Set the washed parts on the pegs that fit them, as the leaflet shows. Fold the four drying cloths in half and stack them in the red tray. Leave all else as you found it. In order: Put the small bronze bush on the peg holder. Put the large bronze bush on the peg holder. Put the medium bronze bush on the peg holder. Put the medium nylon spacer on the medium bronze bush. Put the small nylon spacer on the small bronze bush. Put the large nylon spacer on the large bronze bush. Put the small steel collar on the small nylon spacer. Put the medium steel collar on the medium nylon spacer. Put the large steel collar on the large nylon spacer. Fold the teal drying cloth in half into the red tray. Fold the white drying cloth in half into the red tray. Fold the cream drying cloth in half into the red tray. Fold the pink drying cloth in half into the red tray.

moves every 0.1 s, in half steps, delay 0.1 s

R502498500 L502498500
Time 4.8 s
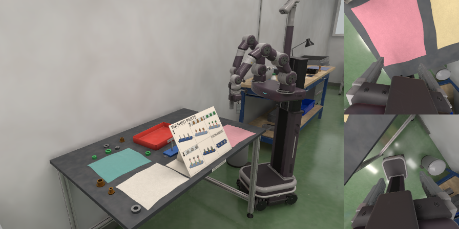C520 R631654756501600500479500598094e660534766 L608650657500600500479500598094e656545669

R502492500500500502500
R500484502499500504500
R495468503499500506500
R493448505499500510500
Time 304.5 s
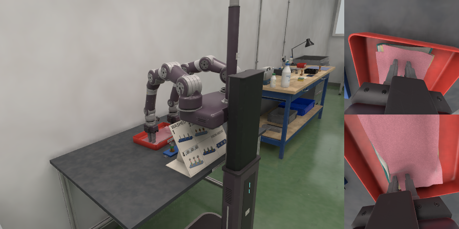C520 R497689659500600499427501568021e522569642 L457688621501600501424500565022e474569594

R505500507500492500500
R505500507500494500500
R503500505500496500500
hold
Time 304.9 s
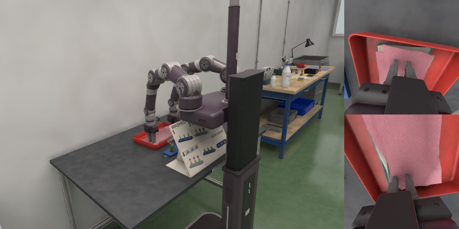C520 R497689661500600499424501565021e522569643 L457688621501600501424500565022e474569594

R502500500
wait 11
R502500500500498500500
R502500502
R502502502500498500500
R501502504502496500500
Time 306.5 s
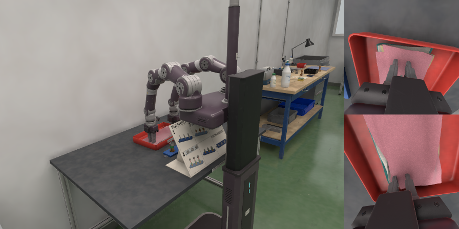C520 R498689661500600498423501564021e523569643 L457688621501600501424500565022e474569594

R503500505502494500500
R503500505
R503500505500498500500
R502500502500498500500
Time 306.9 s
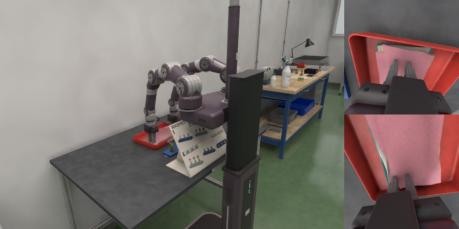C520 R498689662500600499421501561021e523569644 L457688621501600501424500565022e474569594

hold
hold
R502498500 L501500496
R502494500 L501496496
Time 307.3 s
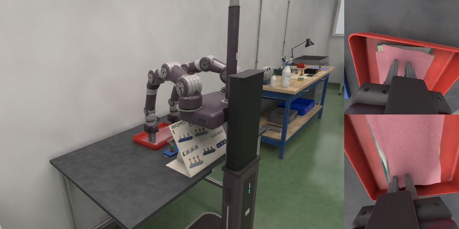C520 R498689662500600499420501561021e523569644 L457688621501600501424500565022e474569594

R500490500 L501492496
R500484500 L500484498
R502474498 L502474498
R502464498 L502464498
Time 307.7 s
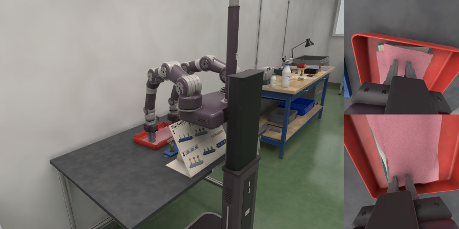C520 R498687663500600499420501561021e523568644 L457686621501600501424500565022e474567594

R502454498 L502454498
R500446498 L500448498
R500444498 L500446498
R500448498 L502448498
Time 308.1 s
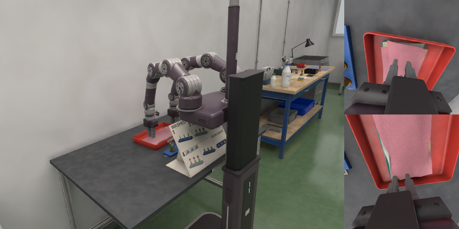C520 R498677663500600499420500561021e524559643 L457677621500600502424499565022e475559593

R502454498 L502454500
R502462500 L502462500
R502476500 L500476500
hold
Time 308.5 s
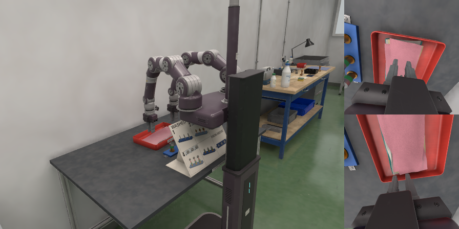C520 R498668663500600499420500561021e526551642 L457668621500600501424499565022e476551592

R500498498
hold
hold
hold
R503502496 L507500495500500502495
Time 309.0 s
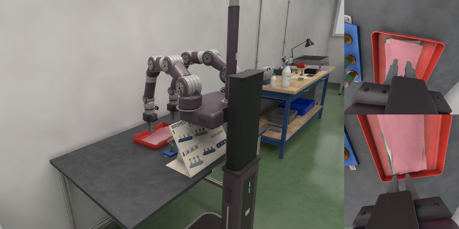C520 R498668663500600499420501561021e526550642 L457668621501600501424500565022e476550591

R503506496 L512504490
R501512496500502500500 L518512484500500500495
R501516494 L523518481500500500495
R501520492500502500500 L528520476500498500495
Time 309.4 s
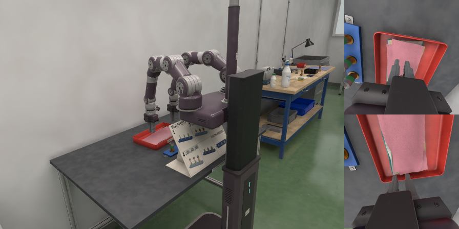C520 R498669662500600499421501561021e525551642 L459669619500600501424499565015e477550592

R501520494 L530520474500498500496
R501520494502502500500 L532520474502498500497
R501522494 L532524476500500500497
R501526494500502502500 L525526479500500500500
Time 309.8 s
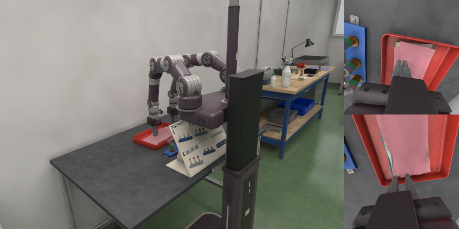C520 R498674661501600499422501562021e524555642 L465674614500600501423499564004e478552592

R501532494500502502500 L519532482500498500500
R501534496 L512536490
R503536496 L507538495
R502532498 L503532496
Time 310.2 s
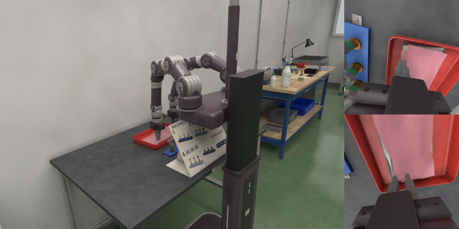C520 R498681661500600499422500563021e523561642 L469681611500600501423499563000e479557593

R502524498 L502524498
R502516498 L500518500
R500512498 L502514498
R500510500 L500510498
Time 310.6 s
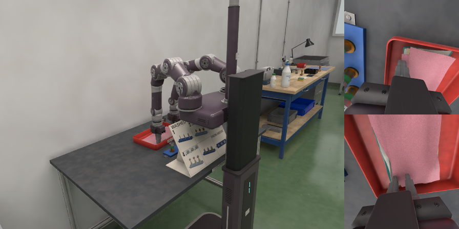C520 R498686660500600499422501563021e523566643 L469687611500600501423500563000e479563594

R500508498 L500508498
R502506498 L500508498
R500504498 L502506498
hold
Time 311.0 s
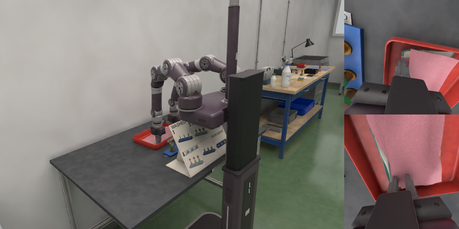C520 R498689660500600499422500563021e523568643 L469689611500600501423499563000e478565594

R500502500 L502502498
hold
hold
R502500498
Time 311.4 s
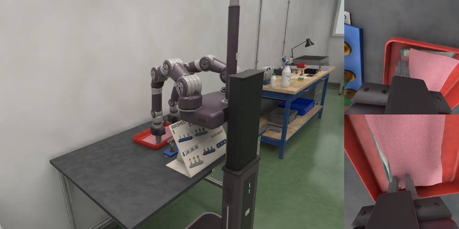C520 R498689660500600499422500563021e522569643 L469689611500600501423499563000e479565594

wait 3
L500502498
L500504498
hold
R500500500
R502500502500498498500
R501500504
R501500506500496500500 L502504498
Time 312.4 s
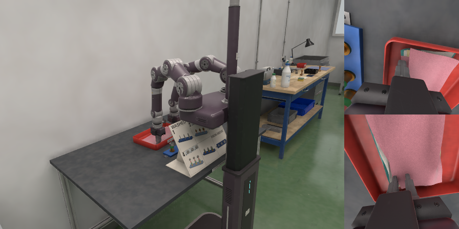C520 R498689661500600500422500563021e523569643 L469689611500600501423499563000e478565594

R503500508500494500500
R503500508500494500500
R503500508500494500500
R501500508500496500500
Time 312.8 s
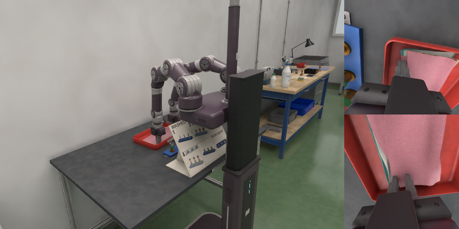C520 R498689662500600499420501560021e523569644 L469689611500600501423499563000e478565594

R501500508500496500500
R501500508500496500500
R501500506500496500500
R501500504
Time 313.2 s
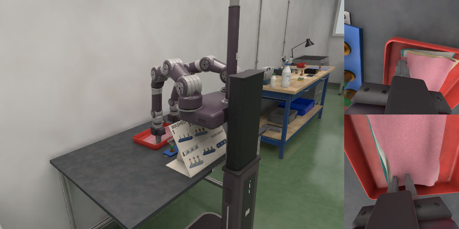C520 R498689664500600499418501557021e523570645 L469689611500600501423499563000e478565594

hold
hold
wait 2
R502498500
R502494500
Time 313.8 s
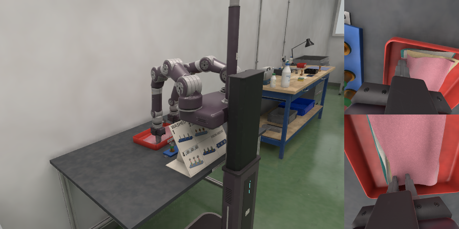C520 R498689665500600499417501556021e524570645 L469689611500600501423499563000e478565594

R502488500
R500482498
R500474498 L502500498
R500466498 L502496498
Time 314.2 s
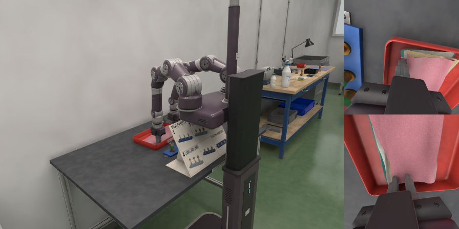C520 R498686665500600499417501556021e524568645 L469689611500600501423499563000e478565594

R499458496 L500490498
R497454493 L500480498
R497452493 L500468500
R499450494 L498460502
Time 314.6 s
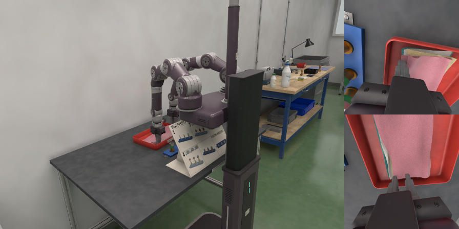C520 R497678664500600499417501556021e524560644 L469687611500600501423499563000e479563594

R499454496 L493450507
R497462495 L488442510
R499470496 L488440512
R499478496 L488442512
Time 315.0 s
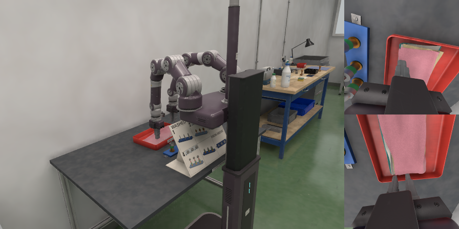C520 R497669663500600499417501556021e525552642 L467676613500600502423499563000e479554593

R500484498 L488448510
L493460507
R500496498 L497478504
R500498498 L500492500
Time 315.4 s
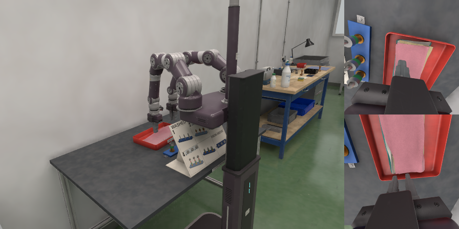C520 R497667663500600499417501556021e525550642 L465667615500600501423499563000e479546591

hold
hold
R504490501500500500540 L497492495500500500540
R506482503500500500540 L489482490500500500540
R509468505502500500540 L481466481500500500540
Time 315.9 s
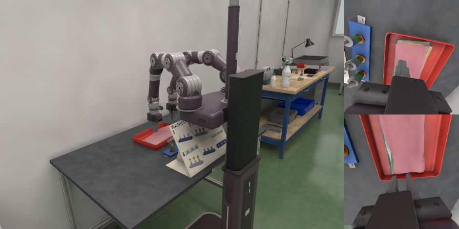C520 R497666663501600499417501556039e526549642 L465666615500600501423499563000e479545590

R513454508500500500532 L471454474500500500540
R516440512 L460442466500500500540
R518434515500500500500 L455436463500500500526
R518432515 L453432461
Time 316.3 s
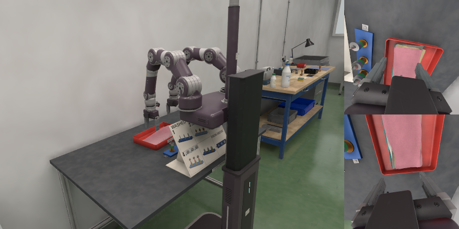C520 R499658665500600499417501556093e529542642 L459657610500600502423499564080e477537585

R518430517 L453430461
R518430517 L453430461
R518432517 L453430461
R520432515 L455432461
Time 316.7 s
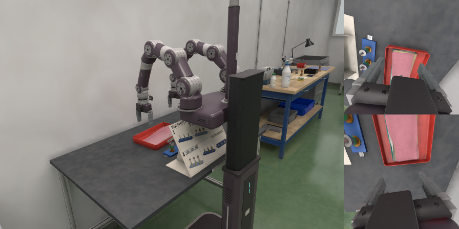C520 R502643669500600500417500556093e535531641 L449643602500600502423499564094e474527575

R518432515 L455432463
R518438513 L458438466
R514446512 L464446469
R511460510 L473462478
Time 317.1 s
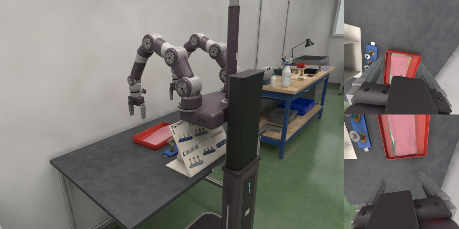C520 R506630672500600500417500556093e541522639 L439630595500600502423499564094e474519566

R507476505 L484476486
R504490503 L493488493
R502496500
hold
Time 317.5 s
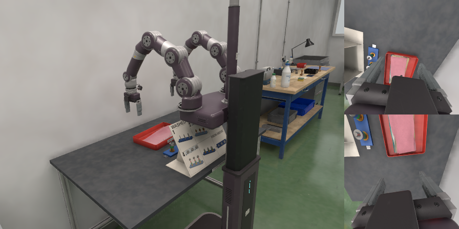C520 R507624674500600499417501556093e543519638 L435624592500600502423499563094e473516563

hold
hold
hold
hold
